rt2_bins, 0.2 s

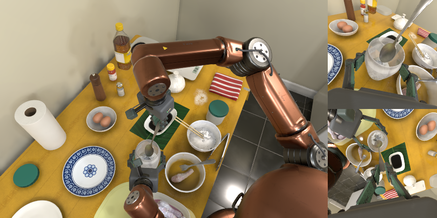R 619 -118 270, -3 -14 -99, 98 -21 0, 19. L 633 -55 99, 34 -74 -57, -91 -42 0, 99. Camera 452 228 928, 23 -51 -83, -89 -46 4

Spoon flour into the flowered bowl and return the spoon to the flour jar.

0 130 136 107 121 128 128 255 128 128 128 128 128 128 85
